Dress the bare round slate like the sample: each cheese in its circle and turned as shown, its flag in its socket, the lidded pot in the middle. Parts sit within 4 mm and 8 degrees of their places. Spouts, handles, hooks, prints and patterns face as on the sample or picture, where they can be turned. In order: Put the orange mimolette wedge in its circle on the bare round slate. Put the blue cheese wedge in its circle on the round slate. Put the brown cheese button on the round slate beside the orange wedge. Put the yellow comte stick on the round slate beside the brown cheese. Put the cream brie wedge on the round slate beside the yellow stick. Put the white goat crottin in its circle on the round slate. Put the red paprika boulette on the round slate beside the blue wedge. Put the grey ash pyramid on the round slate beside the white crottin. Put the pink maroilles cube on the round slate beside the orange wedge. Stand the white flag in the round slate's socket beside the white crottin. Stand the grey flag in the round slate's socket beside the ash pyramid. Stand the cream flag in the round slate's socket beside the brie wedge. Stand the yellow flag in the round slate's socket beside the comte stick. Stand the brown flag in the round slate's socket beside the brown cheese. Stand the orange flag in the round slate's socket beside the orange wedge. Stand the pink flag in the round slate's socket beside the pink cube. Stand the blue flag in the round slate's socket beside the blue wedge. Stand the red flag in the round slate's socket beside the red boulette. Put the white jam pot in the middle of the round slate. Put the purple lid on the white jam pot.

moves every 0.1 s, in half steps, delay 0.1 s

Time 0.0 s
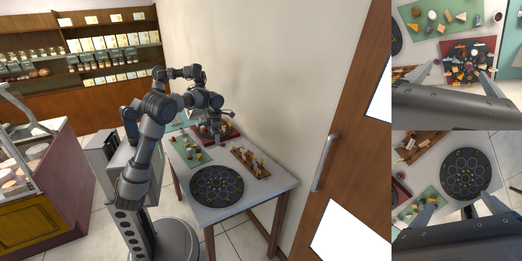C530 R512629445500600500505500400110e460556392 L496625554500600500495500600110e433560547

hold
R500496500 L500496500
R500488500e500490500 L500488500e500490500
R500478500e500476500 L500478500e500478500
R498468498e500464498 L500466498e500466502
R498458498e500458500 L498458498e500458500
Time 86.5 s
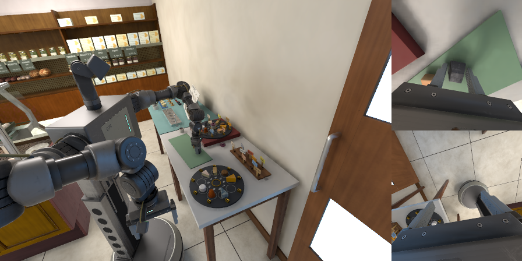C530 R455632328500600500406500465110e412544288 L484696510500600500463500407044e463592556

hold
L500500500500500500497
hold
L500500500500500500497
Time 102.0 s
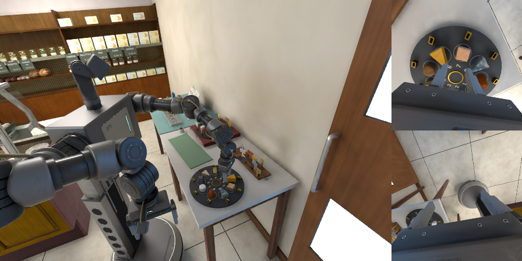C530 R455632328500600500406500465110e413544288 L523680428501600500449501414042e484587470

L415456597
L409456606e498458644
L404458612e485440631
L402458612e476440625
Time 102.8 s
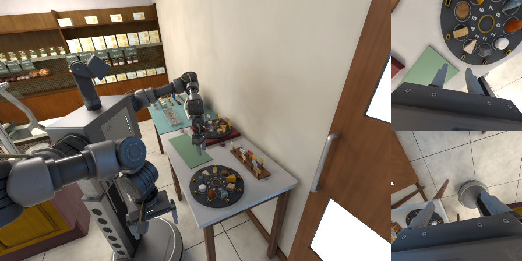C530 R455632328500600500406500465110e412544288 L489662467502600500449501414042e481569522

L441476568
L463486540
L483496517
L496500504
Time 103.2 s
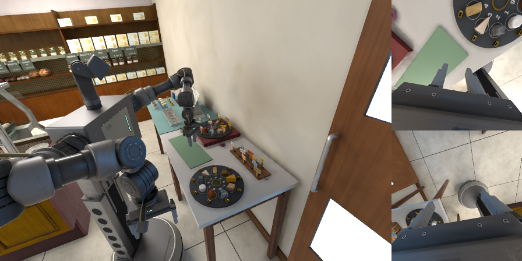C530 R455632328500600500406500465110e412544288 L477657481501600500449500414042e474565537

L500500500500500502500
hold
L498500502
hold
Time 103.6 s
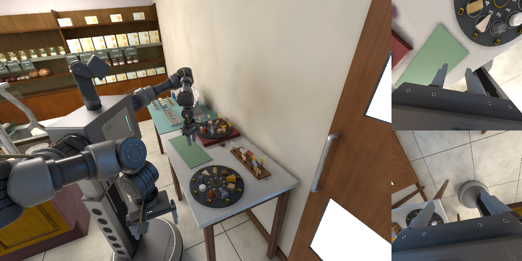C530 R455632328500600500406500465110e412544288 L477657481500600500449500414042e474566537

B508500499
B522500496
B537500495
B548500496
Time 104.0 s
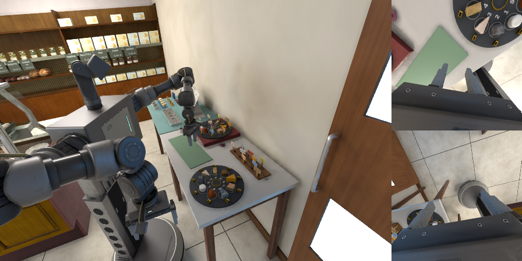C530 R456631326501600500406501467110e414544287 L480656479501600499448500415042e479566535

B553500496
B552500494
B544500494
B532501496
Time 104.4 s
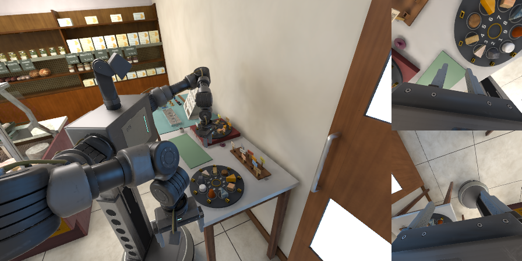C530 R478633320500600500405500469110e433544282 L505657473499600500446499416042e503566529

B516501499
hold
hold
hold
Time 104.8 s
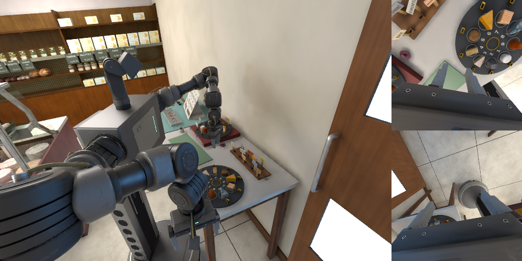C530 R486633318500600500405500469110e441544281 L513657471499600500446500416042e512566527

hold
hold
hold
hold
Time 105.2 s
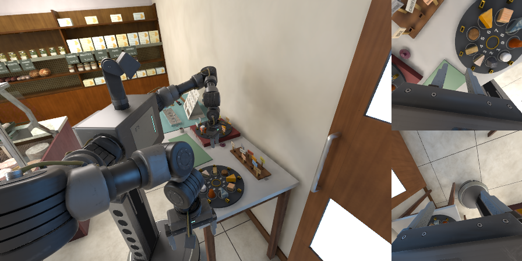C530 R485632318500600500405500469110e440544280 L513657471500600500445500416042e512566527

hold
hold
hold
L514504505500502500475e498494500 B500500500
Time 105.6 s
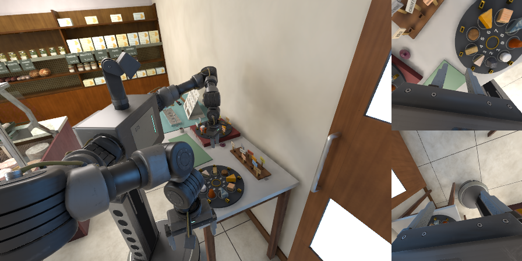C530 R484632319500600500405500470110e440544280 L512657471500600500445500416042e512566527

L529510510500504500500e496486502
L557518522500508500500e496498506
L582524532500514500500e497514512
L604530541500524500500e499522512
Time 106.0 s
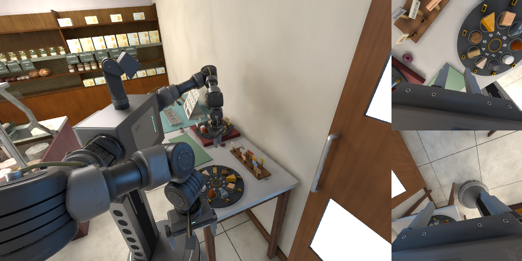C530 R485632318500600500405500470110e440544280 L518659472500600500443500418028e512564527

L613534546500532500500e504530506
L617538546500536498500
L615540544500534498500
L606544539500528498500
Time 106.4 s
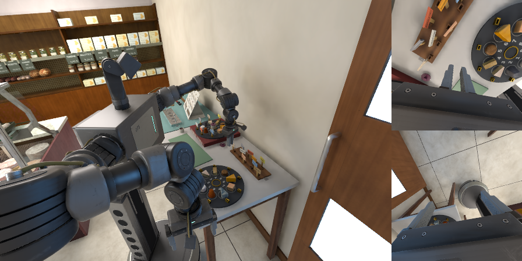C530 R485632318500600500405500470110e440544280 L543666482499600500426499433017e513571527

L592546536500520498500
L563542524500512498500
L533536512
L512526503
